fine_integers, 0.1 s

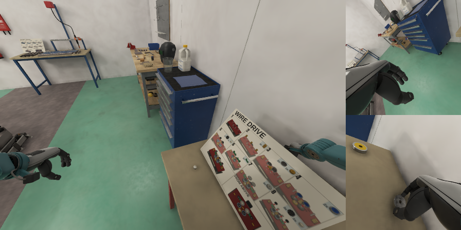R 443 -658 17, 0 0 -100, 73 -68 0, 20, tips 16 23 124, 16 71 125, 6 44 71. L 408 371 165, 0 1 -100, -100 0 0, 33, tips 16 -23 125, 24 -70 126, 7 -70 126. Base. Camera 132 -10 598, 79 -9 -61, -11 -99 0
44294,-65768,1674,-28772,-12593,-6,1965,1567,2273,12394,1580,7098,12514,620,4378,7140,40782,37063,16485,-22229,22163,104,3263,1554,-2283,12491,2399,-7044,12558,669,-7048,12568,0,0,0

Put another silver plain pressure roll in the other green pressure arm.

44305,-65668,3774,-28717,-12719,-6,465,1635,4105,11957,1750,5246,12066,620,4378,6840,40776,37078,16488,-22230,22162,100,3240,1542,-2273,12489,2394,-6989,12554,667,-7054,12565,3,1,0
